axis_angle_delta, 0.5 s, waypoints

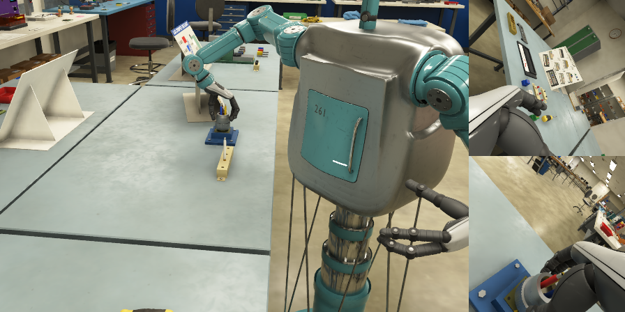R 78 -579 85, 0 0 -100, -87 50 0, 48, tips 16 15 124, 24 78 126, 6 78 125. L 332 353 249, 36 -93 5, -87 -32 38, 96, tips 15 12 123, 21 -106 124, 4 -106 125. Base. Camera 913 716 619, -52 -75 -41, -83 56 2

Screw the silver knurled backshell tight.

right position: 0.0 0.1 0.0; rotation: 0.00 0.01 -1.00 6.4; gripper: 2.7; thumb: 0.0 1.3 -0.1; index: 0.0 -0.8 -0.1; middle: 0.0 -0.7 -0.1
left position: 0.0 0.0 0.0
base: 0.0 0.0 0.0
